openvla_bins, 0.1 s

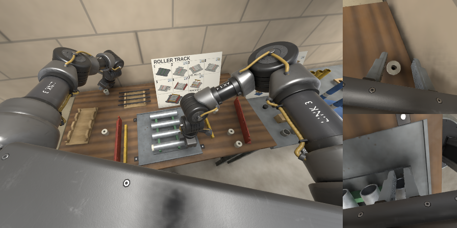R 79 147 639, 0 54 84, 19 82 -53, 16. L -468 -194 831, -66 20 73, 33 -79 51, 48. Base. Head 10 57. Camera 666, 0 -54 -84

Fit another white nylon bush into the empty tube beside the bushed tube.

128 128 128 128 128 128 38 128 128 128 128 128 128 110 128 128 128 128 128
